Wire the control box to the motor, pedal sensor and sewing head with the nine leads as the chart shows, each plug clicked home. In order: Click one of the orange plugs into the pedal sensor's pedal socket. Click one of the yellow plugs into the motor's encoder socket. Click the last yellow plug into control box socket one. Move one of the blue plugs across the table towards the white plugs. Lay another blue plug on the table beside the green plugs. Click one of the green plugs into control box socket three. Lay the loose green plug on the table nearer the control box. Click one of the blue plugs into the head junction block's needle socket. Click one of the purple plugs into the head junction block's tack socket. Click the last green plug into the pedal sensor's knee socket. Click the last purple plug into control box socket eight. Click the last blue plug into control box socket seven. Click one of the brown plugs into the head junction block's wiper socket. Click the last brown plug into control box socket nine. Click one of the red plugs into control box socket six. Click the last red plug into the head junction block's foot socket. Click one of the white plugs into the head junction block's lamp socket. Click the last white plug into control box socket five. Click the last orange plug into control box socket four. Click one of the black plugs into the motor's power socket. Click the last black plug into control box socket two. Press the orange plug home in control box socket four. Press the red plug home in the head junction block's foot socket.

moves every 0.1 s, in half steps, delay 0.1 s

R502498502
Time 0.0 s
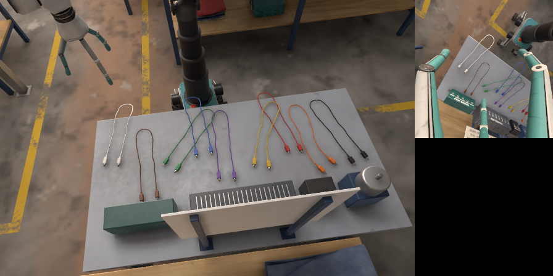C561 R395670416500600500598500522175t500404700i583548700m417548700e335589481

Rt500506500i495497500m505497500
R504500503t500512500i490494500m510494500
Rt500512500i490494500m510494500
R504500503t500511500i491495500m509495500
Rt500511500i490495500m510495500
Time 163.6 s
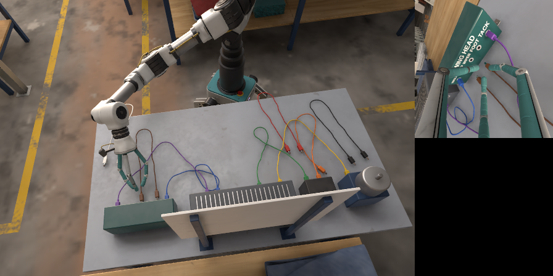C561 R421745331516571431484571569028t500480699i517510700m483510699e433716466

hold
hold
hold
hold
hold
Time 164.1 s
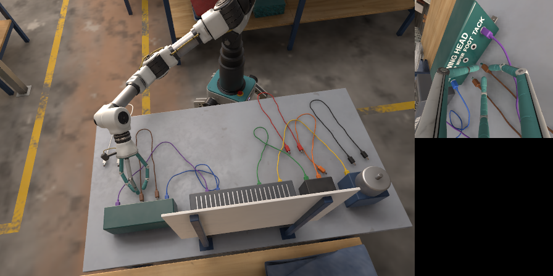C561 R421749330515571431484570569028t500480699i517510700m483510699e434718465

hold
R502496503
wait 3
R507510489499502498500
R510524478499506498500t500502500i497498500m502499500
R512536472t500504500i495497500m504498500
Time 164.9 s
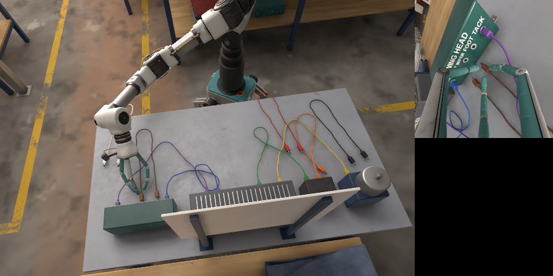C561 R422750329515571431485571569028t500480699i517510700m483510699e434718465

R508538479t500504500m504498500
R506524490t500504500i495497500m504498500
R503512498t500504500i495497500m504497500
Rt500504500i499500499m499500500
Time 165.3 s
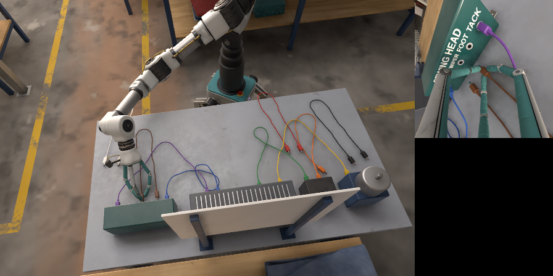C561 R423756325514571431486571569017t500485699i512506700m487507699e436720462

Rt500504500i500501499
Rt500504500m499502500
Rt500506498i489496497m509496498
Ri488495496m510496497
R501496502i489495497
R501478502498502501500t500506497i488494496m511495496
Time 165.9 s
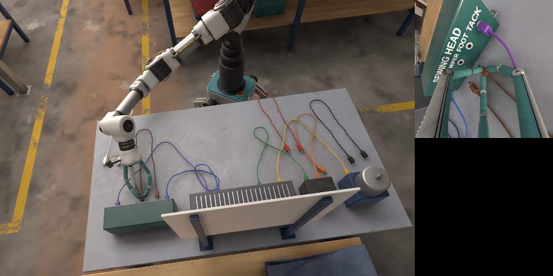C561 R423756325514570430486571569012t500489699i511505699m487506699e436721462

R502454503496502500500t500508497i487494496m512495496
R502420508490504499500i485493495m514494496
R505404513485506497500t500508498i484493494m515493495e491496517
R514426520482510497500t500508497i483492493m516493494
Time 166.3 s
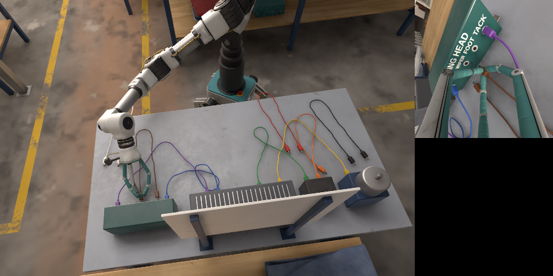C561 R423750325513569429487572568010t500492698i511504699m487505699e435719463

R524466521481510495500t500509497i482491493m518492493
R524506505484508496500t500510496i480491491m519491492
R517528485489504497500t500510496i479490491m521490491
R509526481t500511496i478489490m522490491
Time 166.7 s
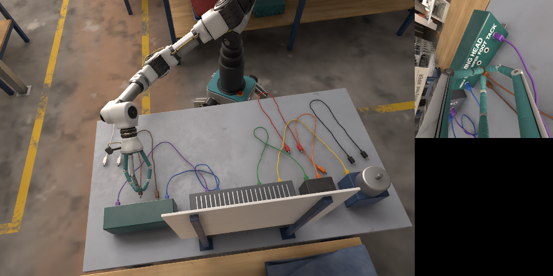C561 R426741327510561421492579560008t500493697i510504699m488505699e434723470

R505514488497500499500t500512496i476489490m524489490
Rt500513495i475488488m525488489
hold
hold
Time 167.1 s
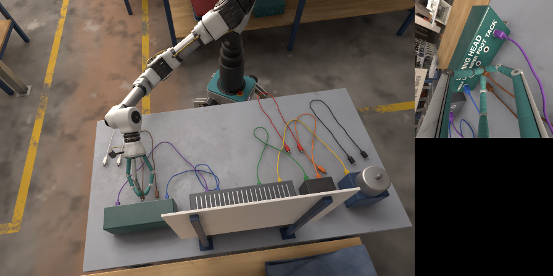C561 R426745324510559420493581558007t500493697i510504699m488505699e436726468

R501498495504502502500
R504498486508502502500
R505498481
R503500482
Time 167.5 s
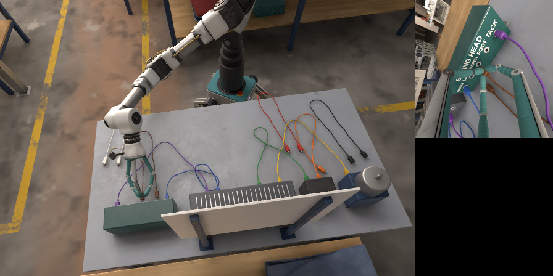C561 R427745323509561421493580560007t500494697i510504699m488505699e436724467

R503498485
R502496487i474489488m526489488
R502496492
hold
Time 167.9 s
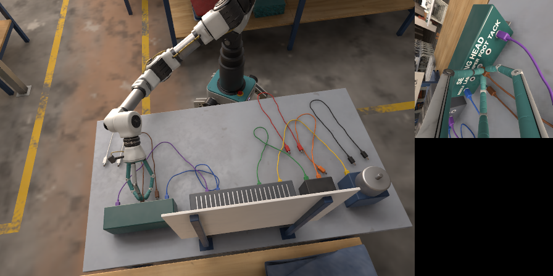C561 R427745320509562422493579561007t500494696i510504699m488505699e436722464

hold
Rt500510496i474488488
hold
R502496496t500514495i470485485m530486486
R503496489t500518493i464482481m536483482
R505494481t500519492i463482480m537483481
R503494477m537482480
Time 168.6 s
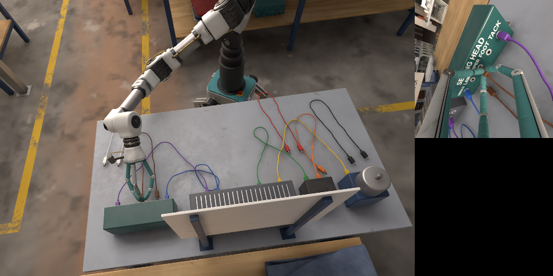C561 R427745320509562422493579561006t500495696i510504699m488505699e437722463

R502494480i462481479
Rt500516493m536482481
R507494484
R508496486
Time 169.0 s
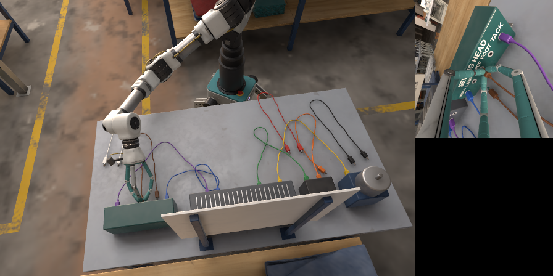C561 R427744318509562422493578562005t500498695i510505699m488507699e437721460

R511498487t500514494i462481479m536480481
R507500489
R505500488t500513495i462482480
Ri461483479m539480479
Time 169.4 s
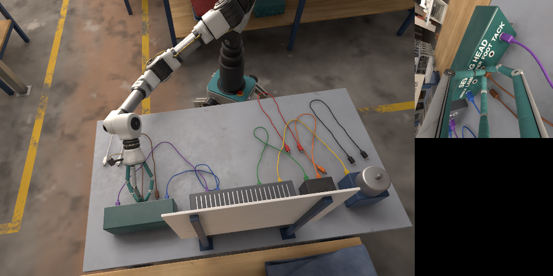C561 R427744317509562422493578562005t500498695i510505699m488507699e437721460

hold
Rt500512495m538481480
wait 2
R502498503t500510497i464486482m534483483
R502500511t500506498i473490488m526488489
R500498512t500503499i491497497m509496497
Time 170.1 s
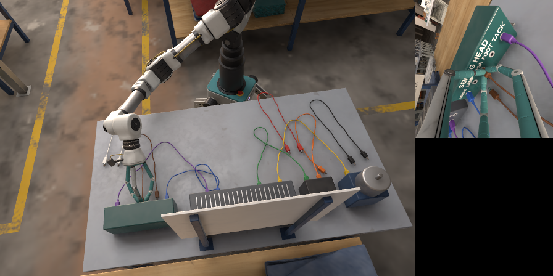C561 R427744317509562422493579561005t500498695i510505699m488507699e437721460

R500498512t500501499i500501500m500501500
R502496511t500501499i501502500m499502500
R500496512t500500499i501502500m499502500
Rt500499499i501502499m499502499
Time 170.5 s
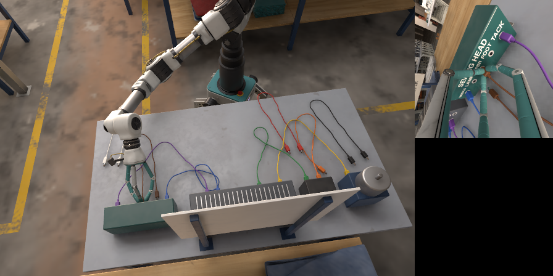C561 R427745318509561422493579561009t500495696i512505700m487507699e437721462

Rt500493501i505504500m495504500
R501490506t500488503i505504500m494504500
R502484508t500488503m496502500
R501476521t500492502m500500501
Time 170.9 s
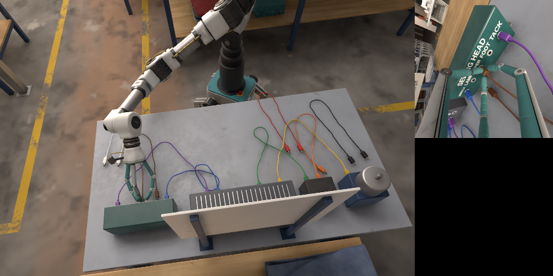C561 R427745319509561422493579561021t500488697i516509699m482511699e437721463

R499470538503498501500t500497501e494500513
R507462563507494500500t500498501
R518460582513492502500
R536474588515490503500
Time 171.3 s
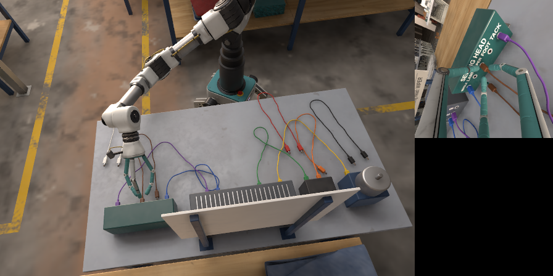C561 R427740325510563423492578562028t500480699i518510700m482511700e435721466

R548492581515490503500
R546514550513490502500
R532528518
R518524499504496500500
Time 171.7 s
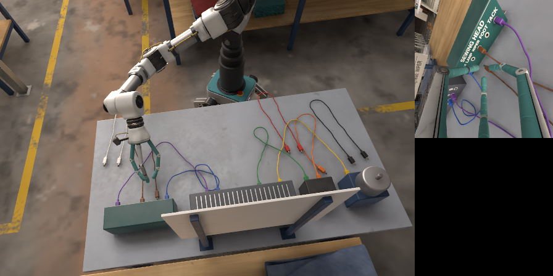C561 R434739339512569429487572568028t500480699i518510700m482511700e431719475

R508514498
hold
hold
hold
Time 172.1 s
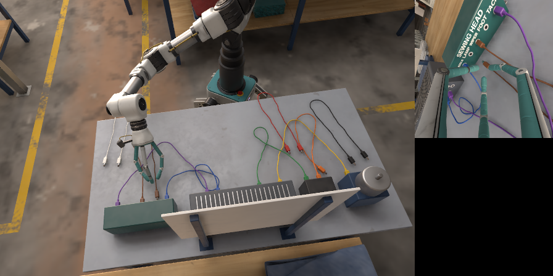C561 R436742338514570430486571569028t500480699i518510700m482511700e431720475

R503498482
R508502463501498502500
R511512447
R511524447
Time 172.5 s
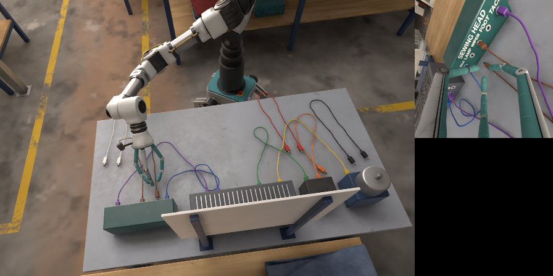C561 R437743335514571431485571569028t500480699i518510700m482511700e432719472

R506542464500500500500
R505554481t500502500i497499500m503498500
R502558496t500504500i495498500m505497500e518532492
R501548502t500504500
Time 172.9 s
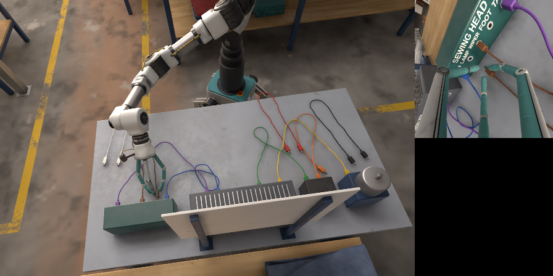C561 R438751328514571431485570569025t500481699i516509700m484510700e434720466

R500530504t500504500i496497500m505497499
Rt500504500i496497500m505497499
Rt500504500i499500500m501500500
Rt500504500i500502500
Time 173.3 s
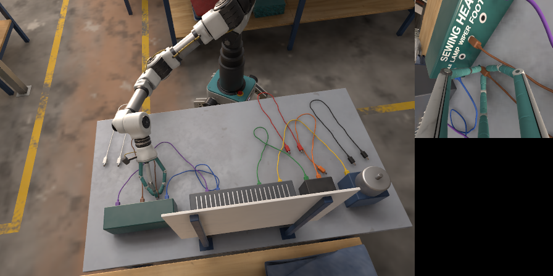C561 R438756328514571431485571569015t500486699i513505700m488505700e436723467

Rt500504500
Rt500506498i490496497m510496497
Rt500513495i480490493m519491493
R501496502t500510496i483492494m516492494
R501480502t500510496i483492494m516492494
R501462502t500510496i482492493m518492493
R501444502t500510496i481491492m519491492
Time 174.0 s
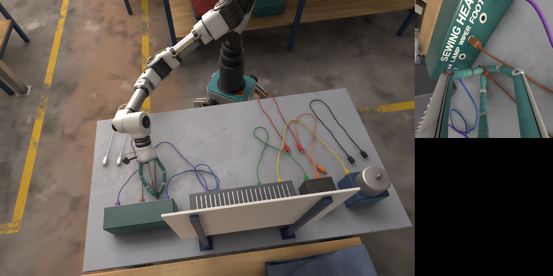C561 R438755328514571431485570569009t500492698i511505699m488504699e435723467

R503434501t500510496i479490491m521491491
R504426502t500511496i478489490m522490490
R509422504497502499500t500512496i477489490m523489490
R538422513495502499500t500513495i476488489m524488489e496488498
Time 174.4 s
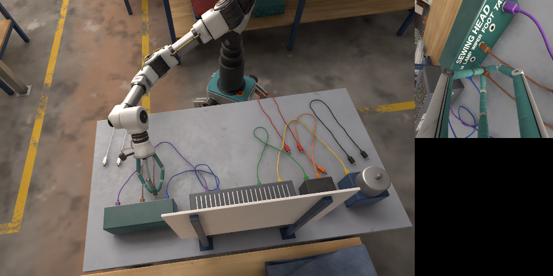C561 R438745328514571431485570569008t500493697i511504699m489504699e434718465

R573432522492504498500i475487488m525488488
R606452530489506497500
R623474535487506498500
R627494534487506498500
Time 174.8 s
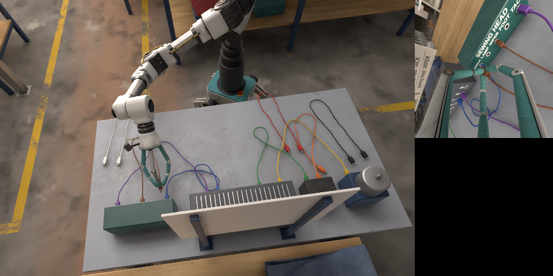C561 R448734331513568428487574567007t500494697i511504699m489504699e432717467

R628508529487506498500
R619532513489506497500
R603552497489506497500
R570560482
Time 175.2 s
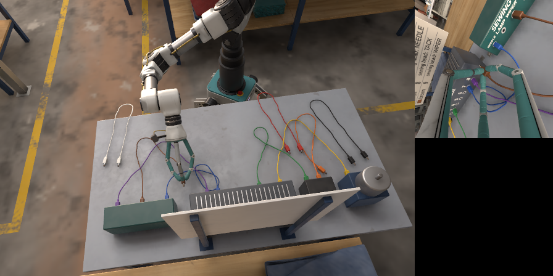C561 R469735335510562422491579561007t500494697i511504699m489504699e433722471

R540556477496500498500
R516536484
hold
R500502500
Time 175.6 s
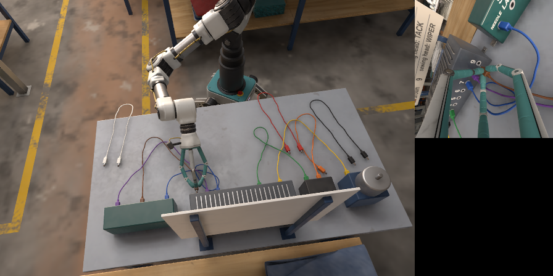C561 R479744331510559420493581559007t500494697i511504699m489504699e436726469

hold
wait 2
Ri474488488m525488489
R499496503
hold
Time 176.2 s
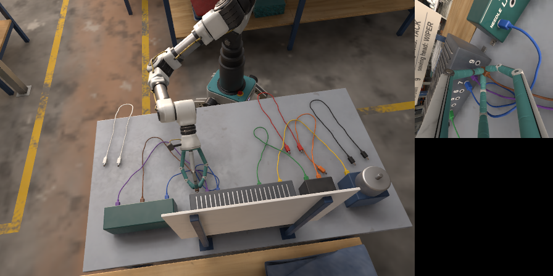C561 R479745331510559420493581559007t500494697i511504699m489504699e436727468

hold
R500496493503502501500
R502494483505504501500
R503494477
R501498481
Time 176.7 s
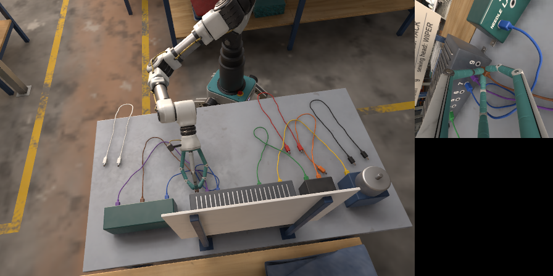C561 R479745330509560421493580560007t500494697i511504699m489504699e437726467

R501498486
R502496487
hold
hold
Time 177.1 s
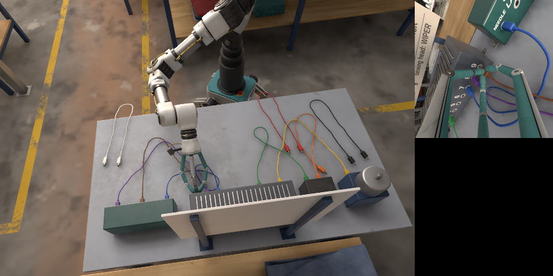C561 R479745326508561421493579561005t500496696i511504699m489503699e438724463

Rt500509497i473488488m526489489
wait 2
R501496490t500516494i465484482m535485483
R502496480t500518493i463483481m537484481
R501496478i462482480
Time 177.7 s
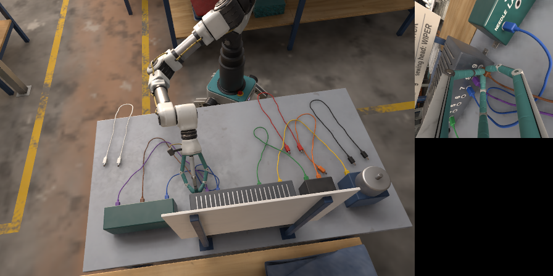C561 R479745326508561422493579561005t500497695i511504699m489504699e438724462

R499498482t500516493i462481479m538482480
R500498484t500514494m537482481
R501498486
R505500488
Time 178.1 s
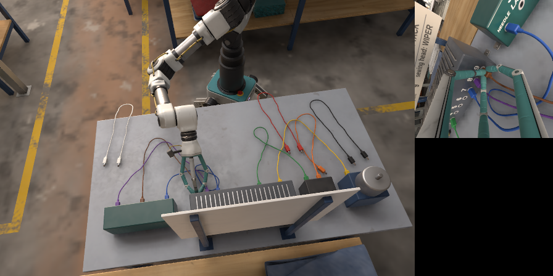C561 R479744324509562422493579561004t500499695i510506699m489505699e439723460

R506502487
R505502488t500513495i462482480m537482481
R500502488
hold
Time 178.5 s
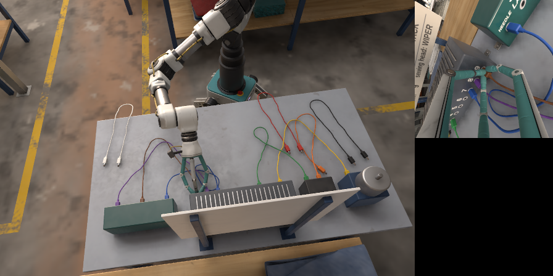C561 R479744323508562422493579561004t500499695i510505699m489505699e439723460

hold
R498500501t500511495i464484481m536484481
R497498511t500508497i473488488m527489488
R496498514t500503499i490496497m510496497
Rt500501500i500501500m500501500
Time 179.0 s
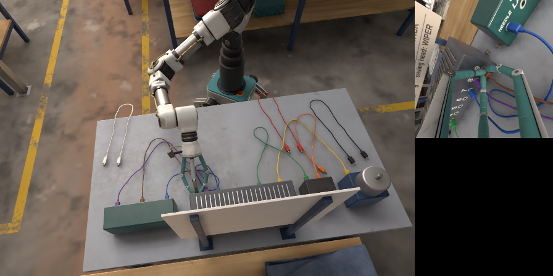C561 R479744324508561422493579561004t500498695i511505699m489504699e439724460

R498496513t500500499i501502500m499502500
Rt500500499i501502500m499502500
Rt500499499i501502499m499502499
R500494507t500493501i504504500m497504500
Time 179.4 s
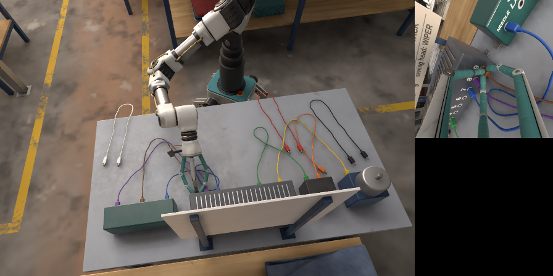C561 R479745325508561421493579561009t500496695i513506700m486506700e438724462

R499490505t500486503i505504500m495505500
R500484507m496504500
R500470519t500492503i502501500m499501500
R504454535t500497502
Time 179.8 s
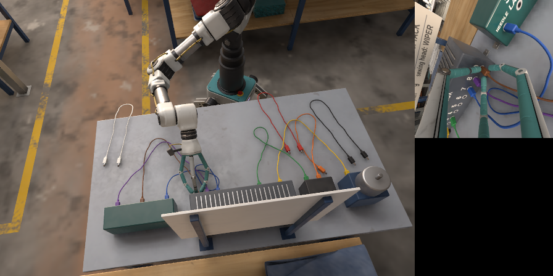C561 R479744326508561421493579561025t500484698i517510699m482510700e438724462

R516438555t500498501
R535432572500498500500
R563442579503496501500t500499500
R584458580504494500500
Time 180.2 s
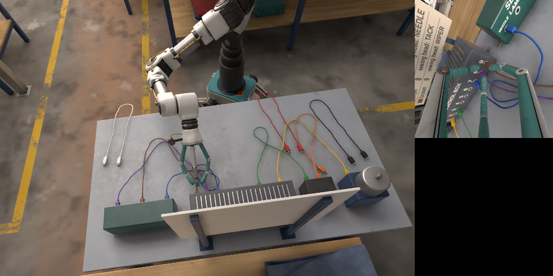C561 R481735333509561421493579561027t500480699i518510699m482510699e436723465

R600476576505494501500
R609488571505494501500
R611494567505494501500e509486467
R613498566505492501500e512482461
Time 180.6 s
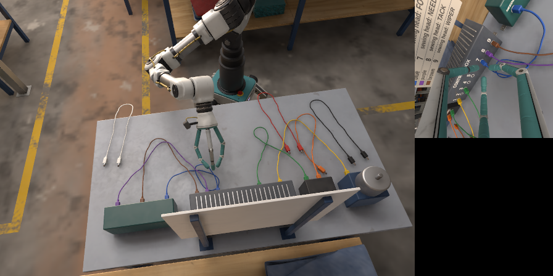C561 R497730347511563423490578562028t500480699i518510699m483510699e436722464

R613498566505492501500e513482455
R614498568504492500500e521482448
R614496568504492500500e527478440
R612496569505494501500e533474430
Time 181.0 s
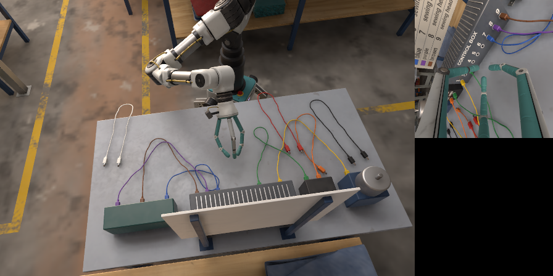C561 R517730358513565425487576564028t500480699i518510699m483510699e438718456

R612496569507494500500e538464422
R613496566507492500500e545458418
R611496567e554452415
R611496567505492501500e559442412
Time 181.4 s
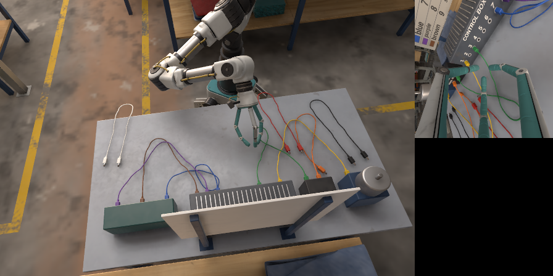C561 R537730369516567428485574566028t500480699i518510699m483510699e445712443

R611500567505492501500e568430411
R612506564505492501500
R606526554504494500500
R593546540
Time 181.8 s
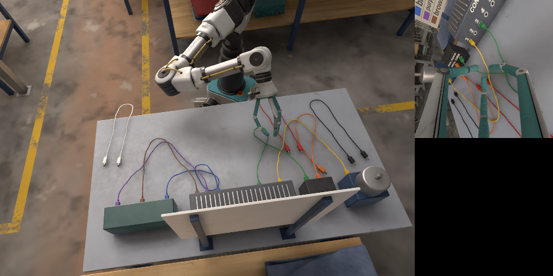C561 R557731380518569430481572567028t500480699i518510699m483510699e457700426

R565558520
R536556506502498499500
R513538499
hold
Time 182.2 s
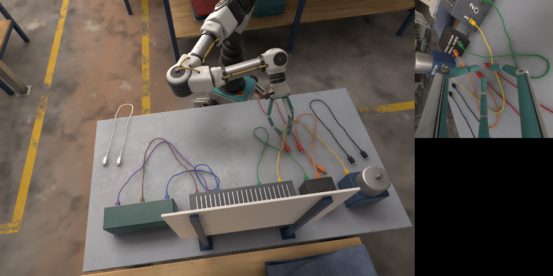C561 R570740385519570431480571567028t500480699i518510699m482510699e469690417

hold
hold
hold
R505498485
